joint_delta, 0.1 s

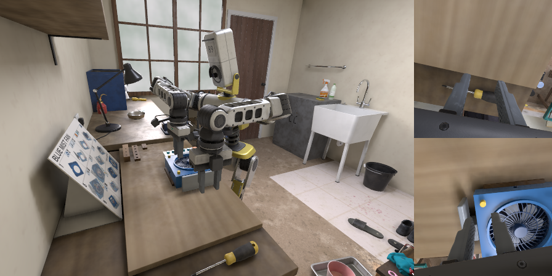R joints 113 1 -105 69 -64 85 87, 472 40 171, 1 -1 -100, -39 -92 0, 25. L joints 112 28 -118 53 -65 89 80, 582 266 172, 1 0 -100, -86 50 0, 37. Torso joints 369. Base. Camera 990 535 514, -77 -53 -36, -58 82 3

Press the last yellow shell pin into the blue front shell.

done
